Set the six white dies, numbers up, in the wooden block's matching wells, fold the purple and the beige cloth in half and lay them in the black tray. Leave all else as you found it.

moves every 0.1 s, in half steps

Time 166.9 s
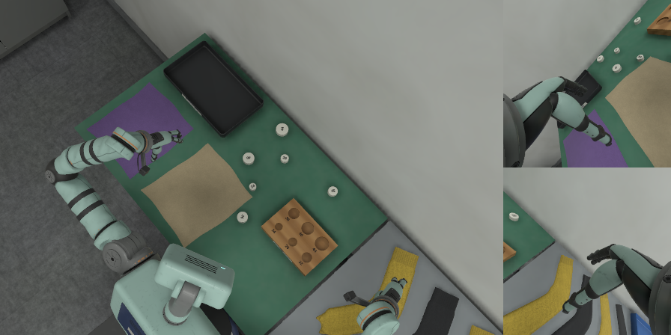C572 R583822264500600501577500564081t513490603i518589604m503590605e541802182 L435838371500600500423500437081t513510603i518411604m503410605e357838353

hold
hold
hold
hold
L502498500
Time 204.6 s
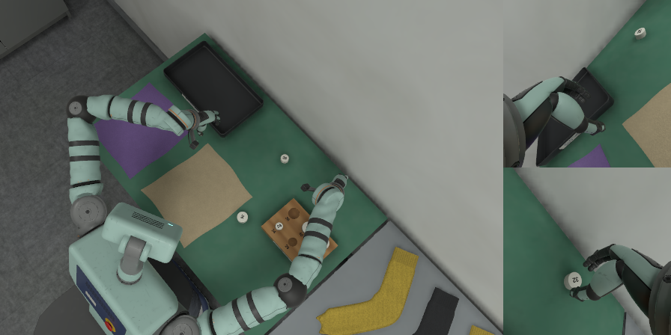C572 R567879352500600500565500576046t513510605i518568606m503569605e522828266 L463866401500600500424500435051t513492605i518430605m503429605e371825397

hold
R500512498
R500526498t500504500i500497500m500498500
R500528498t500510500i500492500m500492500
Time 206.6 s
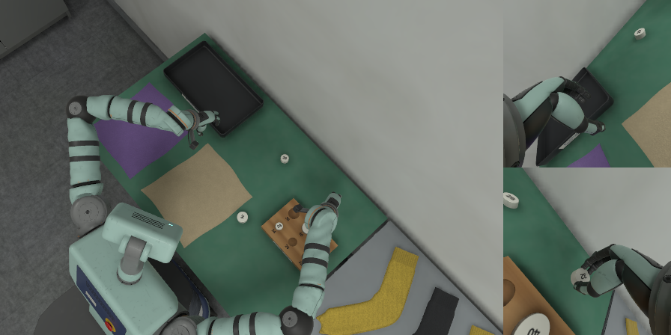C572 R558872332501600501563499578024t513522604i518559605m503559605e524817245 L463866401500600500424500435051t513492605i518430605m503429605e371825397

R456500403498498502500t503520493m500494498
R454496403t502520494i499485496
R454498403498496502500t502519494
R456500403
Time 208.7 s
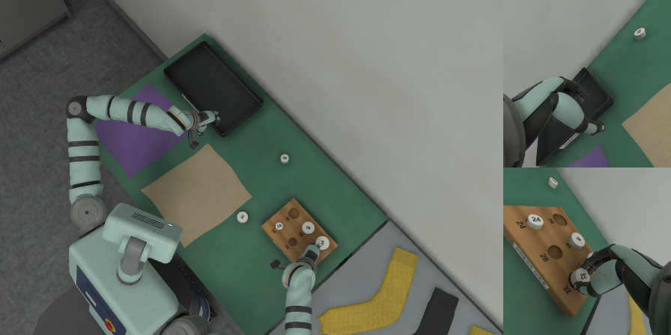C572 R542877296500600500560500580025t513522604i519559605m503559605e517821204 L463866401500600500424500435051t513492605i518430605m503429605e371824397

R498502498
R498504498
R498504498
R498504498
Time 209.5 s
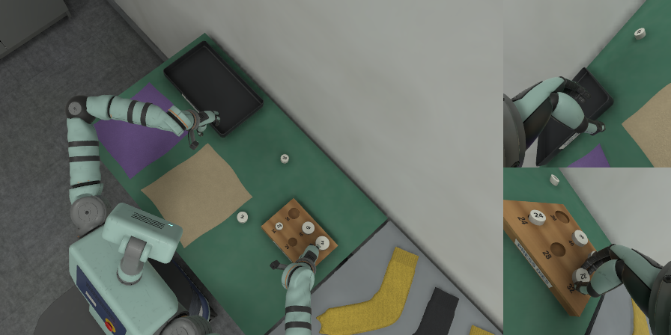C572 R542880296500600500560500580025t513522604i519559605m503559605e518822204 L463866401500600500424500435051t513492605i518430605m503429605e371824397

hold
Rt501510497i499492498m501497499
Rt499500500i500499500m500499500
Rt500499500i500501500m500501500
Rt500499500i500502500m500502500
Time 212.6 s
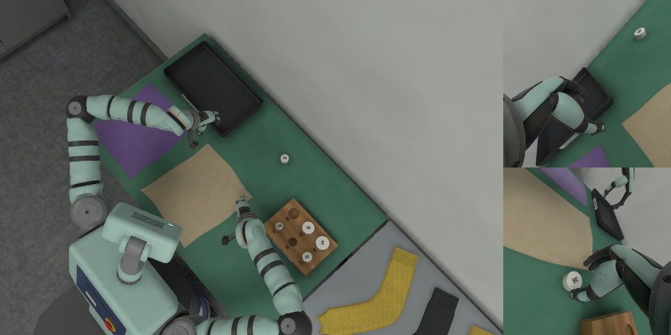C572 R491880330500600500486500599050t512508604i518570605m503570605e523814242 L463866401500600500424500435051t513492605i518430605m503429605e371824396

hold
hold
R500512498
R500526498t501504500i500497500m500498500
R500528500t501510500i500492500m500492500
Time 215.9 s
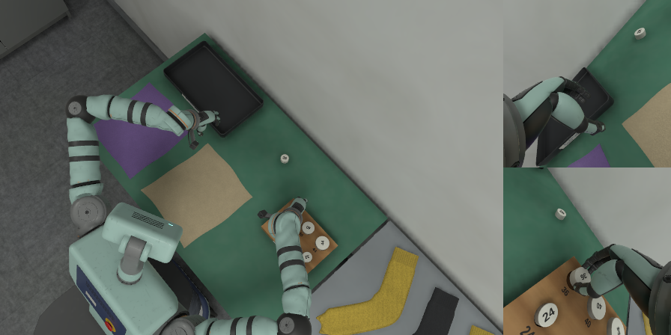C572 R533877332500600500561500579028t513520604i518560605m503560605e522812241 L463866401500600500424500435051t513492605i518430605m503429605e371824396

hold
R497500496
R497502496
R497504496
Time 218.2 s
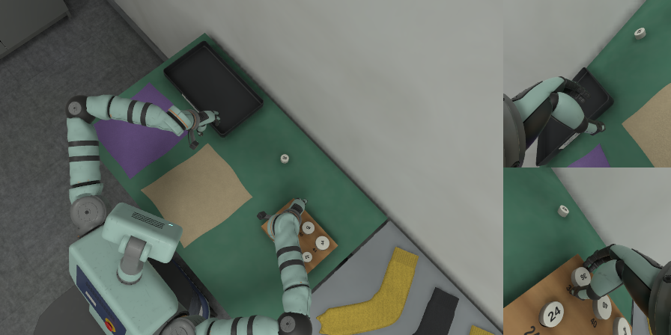C572 R533880332500600500561500579042t512512604i518567605m503567605e523814241 L463866401500600500424500435051t513492605i518430605m503429605e371824396

hold
hold
R498476500 L483488516
R498456509500498500500 L468480535
R493454538500496500500 L465480538
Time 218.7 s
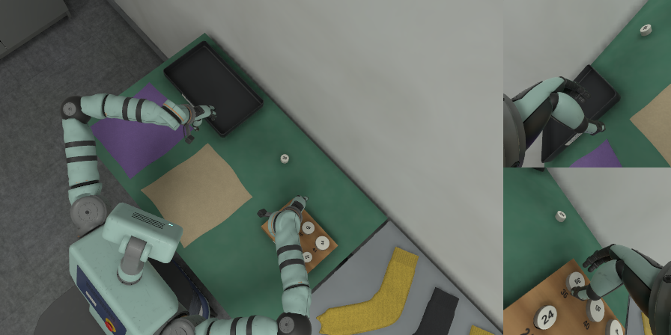C572 R533874334500600500560500580042t512512604i518566605m503567605e522812241 L459864406500600500424500435051t513492605i518430605m503429605e367824396

R489468567500494500500 L471482530
R488482586500492500500 L483488518
R490494594500492500500
R488498594502492500500
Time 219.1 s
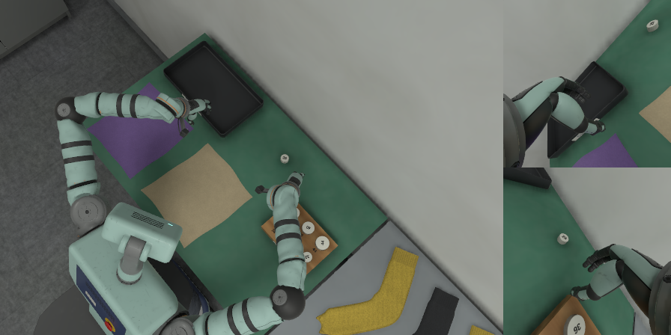C572 R530871353500600499555501583042t512512604i518566605m503567605e519813258 L456862409500600500424500435051t513492605i518430605m503429605e363824395

R488498594504492499500
R488496594502492500500
R488500592502492500500
R489516580504492497500 L500498498
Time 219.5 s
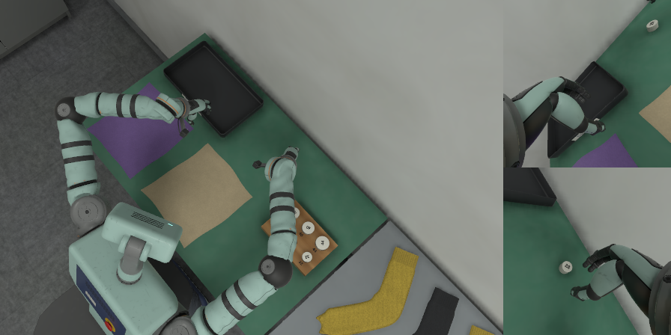C572 R528872374499600499550501587042t512512604i518566605m503567605e512819278 L456862409500600500424500435051t513492605i518430605m503429605e363824395

R492530565504494497500
R495536538
R498534511
R500520498
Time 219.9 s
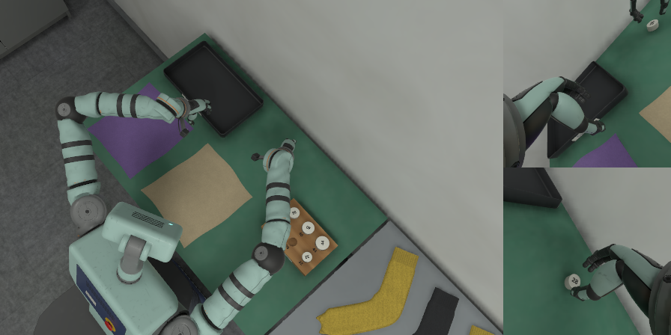C572 R527879382500600500548500588042t512512604i518566605m503567605e508826287 L456863409500600500424500435051t513492605i518430605m503429605e363824395

hold
hold
hold
L500496498
hold
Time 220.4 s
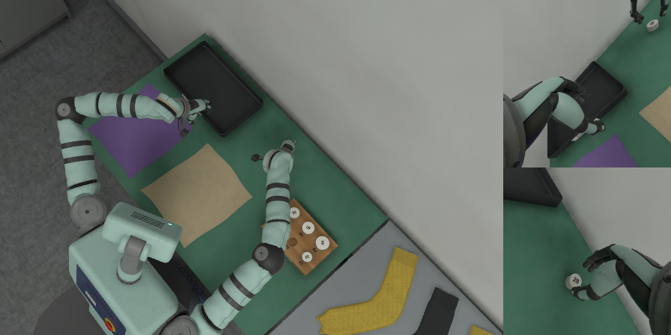C572 R527880382500600500548500588042t512512604i518566605m503567605e508827287 L456862409500600500424500435051t513492605i518430605m503429605e363824395

R500496492
hold
hold
hold
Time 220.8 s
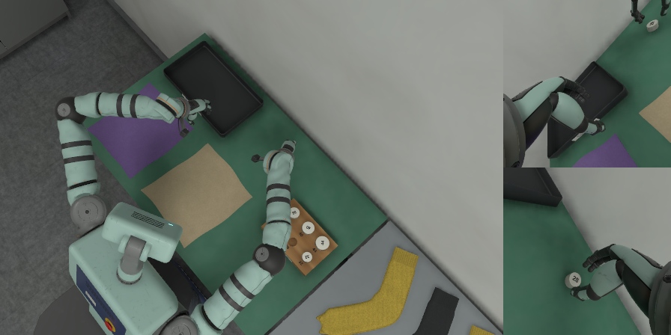C572 R527880381500600500548500588042t512512604i518566605m503567605e509827286 L456862409500600500424500435051t513492605i518430605m503429605e363824395

R500512498
R500524498t500504500i500497500m501498500
R500524498t500509500i500492500m501492500
R499520496t500513500i500488500m500489500
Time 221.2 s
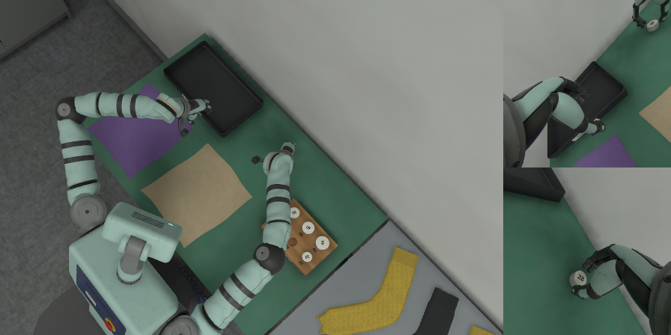C572 R527885381500600500548500588033t512517604i518562605m504563605e509829287 L456862409500600500424500435051t513492605i518430605m503429605e363824395

R499510496i500490500m500489500
Rt501506499i500496499m500499500
Rt502513496i499491497m500499499
Rt503523491i499486494m500496497
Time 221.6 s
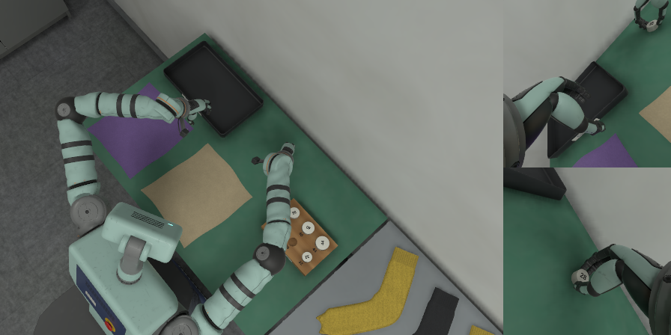C572 R527886381500600500548500588023t513522604i518557605m503558605e509830287 L456862409500600500424500435051t513492605i518430605m503429605e363824395

Rt503524491i499483494m500493497
Rt502524491i499481494m500492498
R497492496t502523492
R497472496
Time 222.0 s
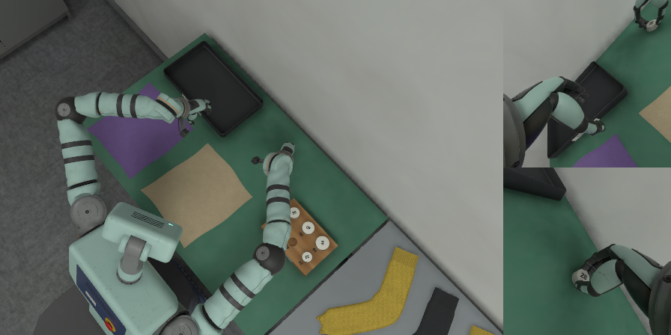C572 R527885381500600500548500588020t512524604i518557605m503556605e509830287 L456862409500600500424500435051t513492605i518430605m503429605e363824395

R499450494t503523491
R500434480t503521493i499484495m501494498
R502430461500498500500t502515495i499488496m501496498
R503454430t502516495i499487496
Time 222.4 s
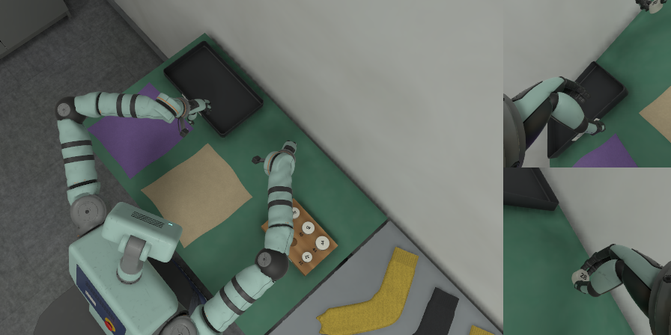C572 R527872376500600500548499588021t512523604i518557605m503557605e510822282 L456862409500600500424500435051t513492605i518430605m503429605e363824395

R503482404t502518494i499486495m501495498
R505496393498498502500t503522492i500484494m500494498
R505498393498496502500t503524491i500482494m500493498e531476408
R505498393
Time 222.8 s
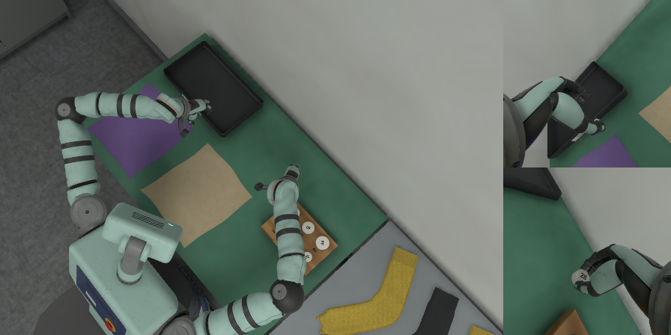C572 R529871354500600501546499589020t512524604i519556605m503556604e519814261 L456862409500600500424500435051t513492605i518430605m503429605e363824395

R503498391
R503498391498498500500
R505498393
R505500393498498502500
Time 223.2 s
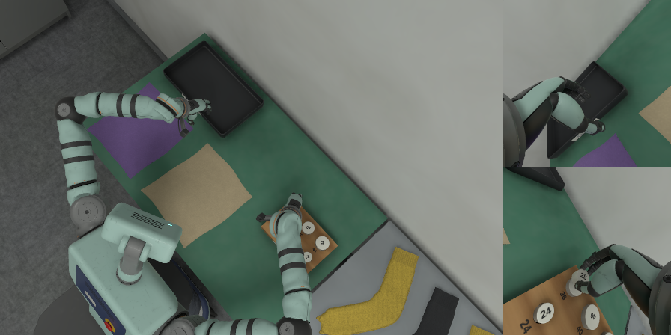C572 R530871331501600501545499589020t511524604i519556605m503556605e522812239 L456862409500600500424500435051t513492605i518430605m503429605e363824395

R505500393
R504504397496498501500t505522492i498484494m501494498
R502510408496498501500
R502520438
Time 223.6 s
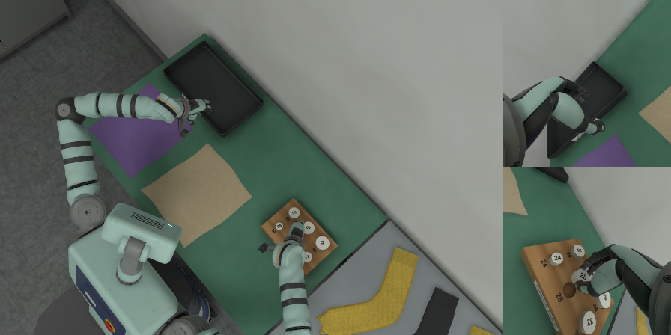C572 R531873310500600501544499590020t512523604i519556605m504556605e521816217 L456862409500600500424500435051t513492605i518430605m503429605e363824395

R500528469
R500520488
hold
hold
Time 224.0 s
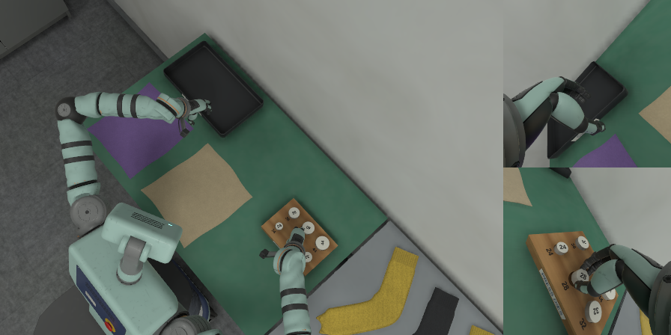C572 R531877308500600500544500590020t512523604i519556605m504556605e520818214 L456862409500600500424500435051t513492605i518430605m503429605e363824395

hold
R498496498500498500500
hold
R498500500
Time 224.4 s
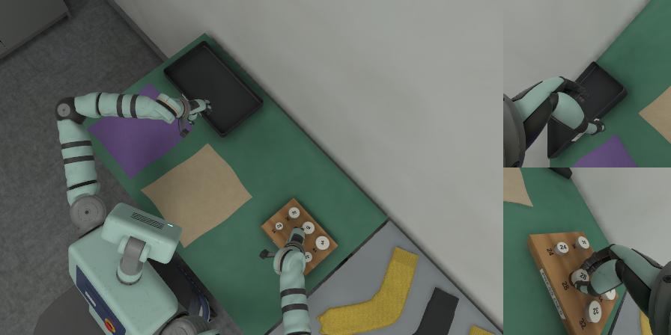C572 R531877308500600500543500590020t512523604i519556605m504556605e520818214 L456862409500600500424500435051t513492605i518430605m503429605e363824395

R498502500
R498504500
R498504498
R500504498
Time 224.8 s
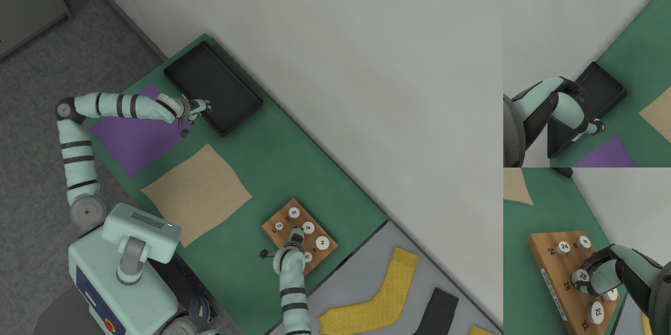C572 R531878308500600500543500590020t513523604i519556605m504556605e521818214 L456862409500600500424500435051t513492605i518430605m503429605e363824395

R500504498
R498504498
R498506498
hold
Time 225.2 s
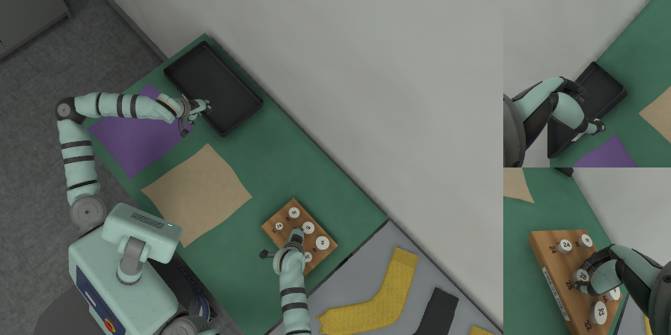C572 R531880308500600500543500590020t513523604i519556605m504556605e521819215 L456862409500600500424500435051t513492605i518430605m503429605e363824395

hold
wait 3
R498496500
R498496502
hold
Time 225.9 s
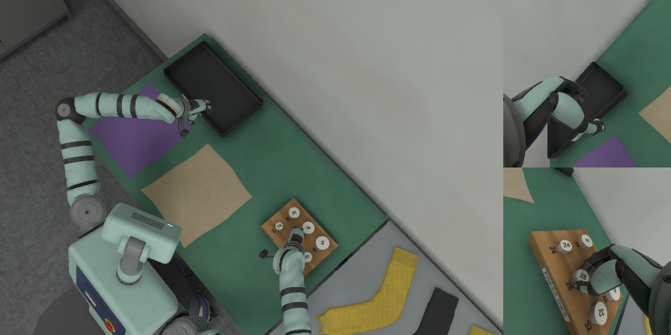C572 R531880309500600500543501590020t513523604i519556605m504556604e521818215 L456862409500600500424500435051t513492605i518430605m503429605e363824395

hold
Rt502512497i498492498m500497499
Rt499500500i500499500m500499500
Rt500499500i500501500m500501500
Rt500499500i501502500m500502500
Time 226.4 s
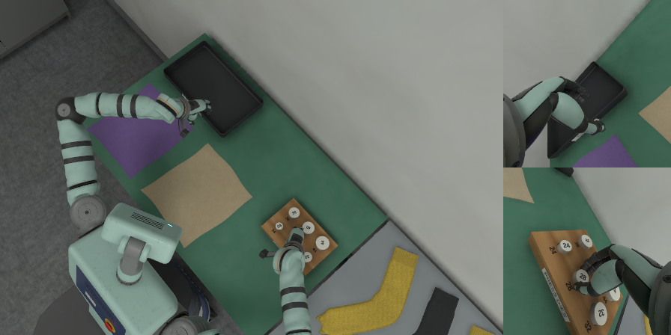C572 R531880309500600500543500590023t512521605i519556605m504556605e521818215 L456862409500600500424500435051t513492605i518430605m503429605e363824395

Rt500499500i500502500m500503500
Rt500498500i500503500m500503500
Rt501495500i500504500m500504500
R500498498i499504500
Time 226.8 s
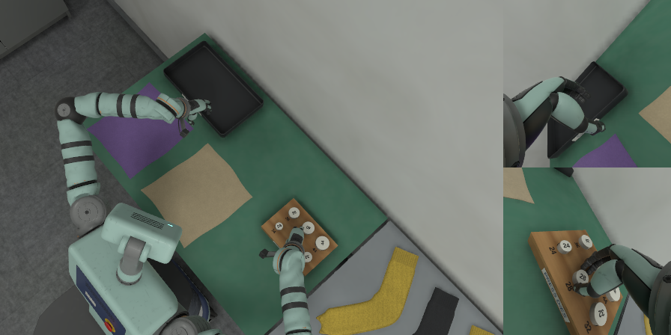C572 R531880309500600500543500590029t512518604i519560605m504560605e521818215 L456862409500600500424500435051t513492605i518430605m503429605e363824395

Rt501497500
Rt500499500m500502501
hold
hold
R498476498
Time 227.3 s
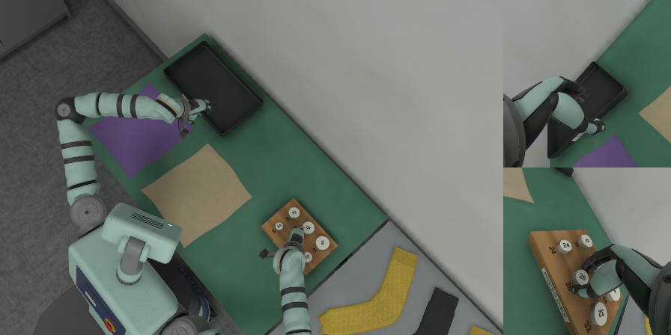C572 R531880309500600500543500590035t513516604i518562605m504563606e521819215 L456862409500600500424500435051t513492605i518430605m503429605e363824395

R498454498
R498450498
R498458498
R498474498
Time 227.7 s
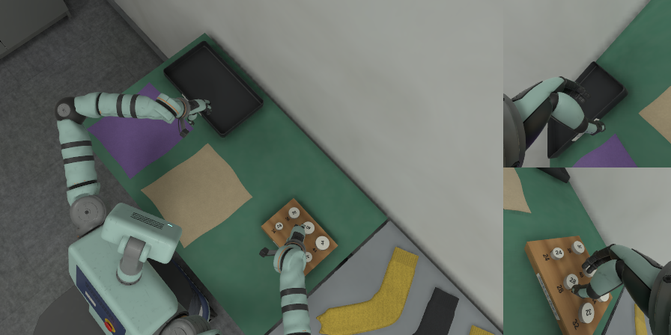C572 R531871309500600500543500590035t513515604i518562605m504563606e520817214 L456862409500600500424500435051t513492605i518430605m503429605e363824395

hold
hold
hold
B500502500
